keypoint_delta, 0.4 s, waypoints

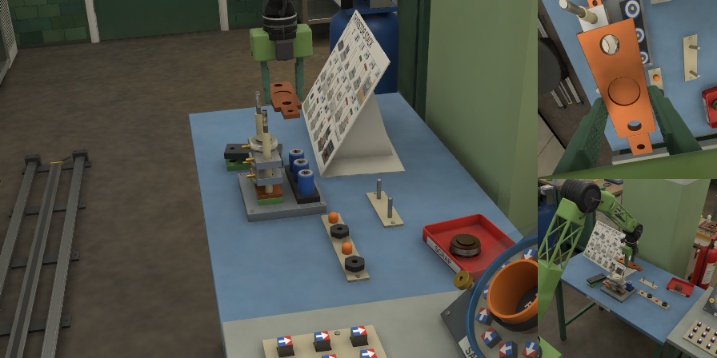R 2 544 1375, 0 100 -1, 99 0 15, 52. Base. Camera 793, -2 46 89, 100 5 0

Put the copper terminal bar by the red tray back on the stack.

R458493540509501502489501499 B500500500
